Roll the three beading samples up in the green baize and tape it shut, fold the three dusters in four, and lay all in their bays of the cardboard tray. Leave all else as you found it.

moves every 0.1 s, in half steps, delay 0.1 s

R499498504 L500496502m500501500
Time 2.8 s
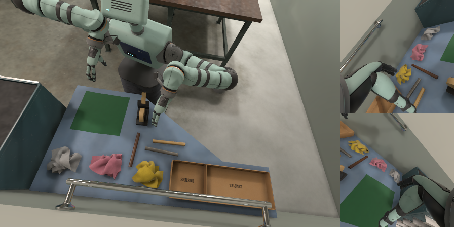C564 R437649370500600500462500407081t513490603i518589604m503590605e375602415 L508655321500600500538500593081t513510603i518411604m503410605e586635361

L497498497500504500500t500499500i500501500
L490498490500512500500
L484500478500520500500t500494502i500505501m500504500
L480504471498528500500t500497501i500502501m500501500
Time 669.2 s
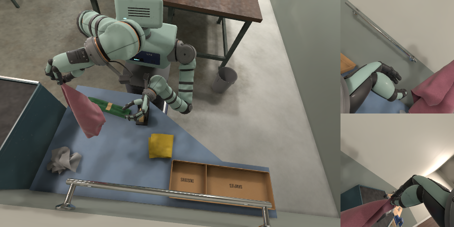C564 R442587310440579494431444455000t511533605i516540605m504541606e444595379 L474647318408505461461500592024t512479604i518442605m504442605e549704360

hold
R499498506
hold
hold
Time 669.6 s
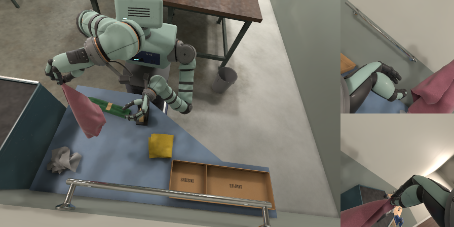C564 R442587310440579494431444455000t511533605i516540605m504541606e444595379 L474647318408505461461500592024t512479604i518442605m504442605e549704360

hold
hold
hold
hold
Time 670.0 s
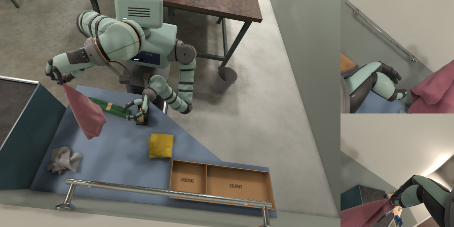C564 R442587310440579494431444455000t511533605i516540605m504541606e444595379 L474647318408505461461500592024t512479604i518442605m504442605e549704360

hold
hold
hold
hold
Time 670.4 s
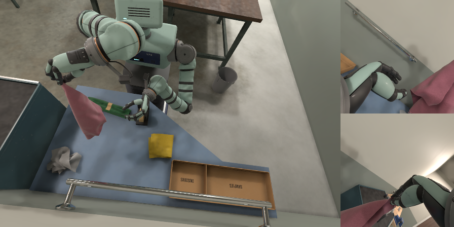C564 R442587310440579494431444455000t511533605i516540605m504541606e444595379 L474647318408505461461500592024t512479604i518442605m504442605e549704360

hold
hold
hold
hold
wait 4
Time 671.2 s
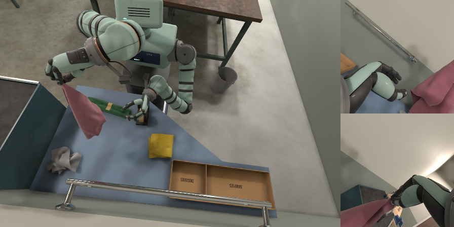C564 R442587310440579494431444455000t511533605i516540605m504541606e444595379 L474647318408505461461500592024t512479604i518442605m504442605e549704360

hold
hold
hold
hold
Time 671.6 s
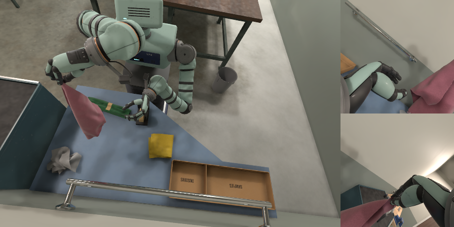C564 R442587310440579494431444455000t511533605i516540605m504541606e444595379 L474647318408505461461500592024t512479604i518442605m504442605e549704360

hold
hold
hold
hold
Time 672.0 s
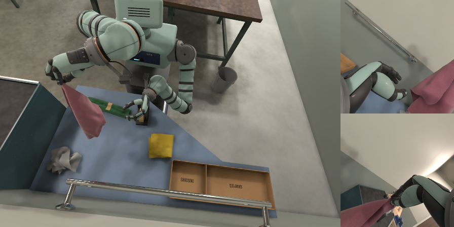C564 R442587310440579494431444455000t511533605i516540605m504541606e444595379 L474647318408505461461500592024t512479604i518442605m504442605e549704360

hold
hold
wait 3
R498492508e506498501 L499490504
R499474512e509486506 L499474506498500500500e505474503
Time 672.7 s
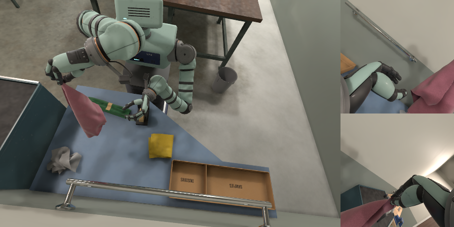C564 R442587310440579494431444455000t511533605i516540605m504541606e444595379 L474647318408505461461500592024t512479604i518442605m504442605e549704360

R499456514498500500500e513474505 L498456508e512454511
R499450512e520472504 L500448508e515444518
R499458506e527480500 L499454504e516446520
R498472500e521482499 L498470498e520452521
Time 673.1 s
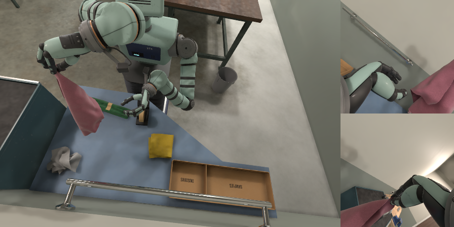C564 R443577311440580493431444455000t511533605i516540605m504541606e448590381 L474637319408505461461501592024t512479604i518442605m504442605e550695362

R495492493502500500500e515494495 L499488494502500498500e517472516
R495504493e510508492 L499500496e508492508
Le502502500
hold
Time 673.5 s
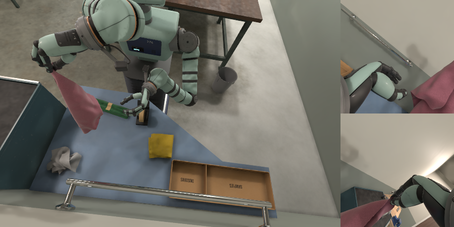C564 R442576310440580494431444455000t511533605i516540605m504541606e451587381 L474636318408506461461500592024t512479604i518442605m504442605e553688365

hold
L499494506
hold
hold
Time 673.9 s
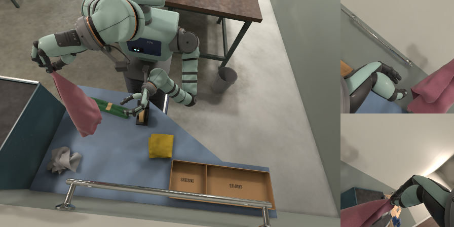C564 R442576310440579494431444455000t511533605i516540605m504541606e451587381 L474635318408505461461500592024t512479604i518442605m504442605e553689365

hold
hold
hold
hold
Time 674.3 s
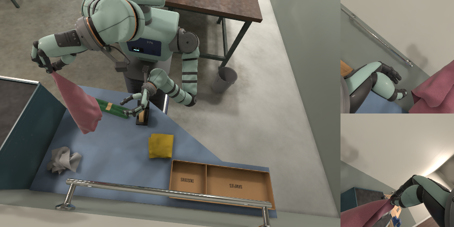C564 R442576309440579494431444455000t511533605i516540605m504541606e451587381 L474635318408506461461500592024t512479604i518442605m504442605e553689365

hold
R498494508500498500500 L504496509495500495500
R500488508 L507496514489500487500t500501500
R502484511500496500500 L510494521484500480500
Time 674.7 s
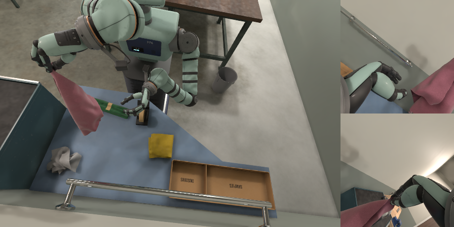C564 R442575310440579493431444454000t511533605i516540605m504541606e450587381 L475635319408507461461504592024t512479604i518442605m504442605e554689365

R504480511500494500500 L513492525479500475500i500499500m500499500
R502478511498492500500 L512492527477502472500e541476491
R502480511498492500500 L511494525477502472500e541474491
R501482513500494500500 L507494524477502472500e534476493
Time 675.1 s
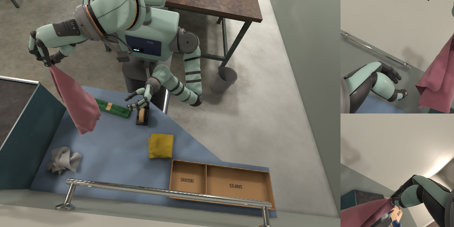C564 R444571311440580490433444451000t511533605i516540605m504541606e452586383 L478635323411518459464526590025t512480604i518442605m504442605e561685364

R501480513500494500500 L505492524477502472500t500501500e530476494
R502480511500494500500 L505492524479500473500e528474492
R502480511500494500500 L503492523479500475500i500499500m500499500e526472492
R504482511500492500500 L501492523477502474500
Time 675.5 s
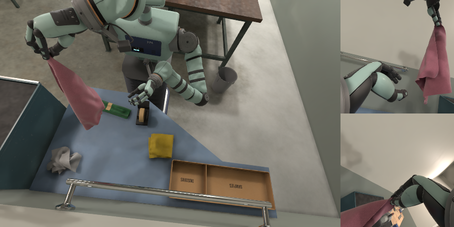C564 R445567312441580488436444448000t511533605i516540605m504541606e453584384 L480634328415529455472548583026t512480604i518441605m504441605e567680362

R501482513498492500500 L501492523477502472500
R499482512498494500500 L499492522477502472500
R499482512500494498500 L498494520479500473500
R502486511500494500500 L498494518482498480500e498500500
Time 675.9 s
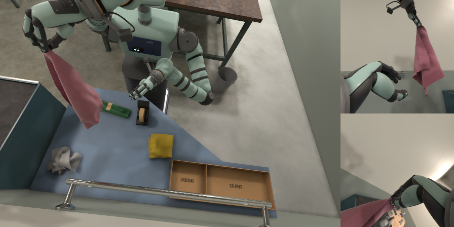C564 R446563313442580484439444444000t511533605i516540605m504541606e452582386 L481634332422538450485566573027t512480604i518441605m504441605e572674361

R502488509500496500500 L489492520480498487500e442572522
R500488508500496500500 L487492520481496492500e373648566
R500488510500496500500 L495496513481490492500e325662613
R499484512498494500500 L497496512479486491500e305626649
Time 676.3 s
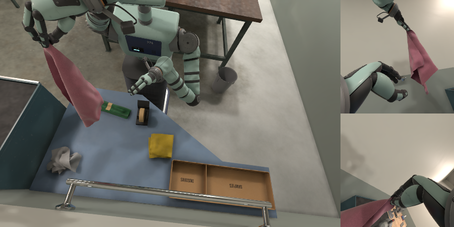C564 R447561314442580483441444442000t511533605i516540605m504541606e453582387 L480633336427538443491577563027t512480604i518441605m504440605e558689367

R501484515498494500500 L497496516477482493500t500501500e334576647
R501484515500494500500 L492494519473482492500e430534583
R506484512500494500500 L487494520472482490500e513512517
R510484508500494500500 L486496517472482490500e541504491
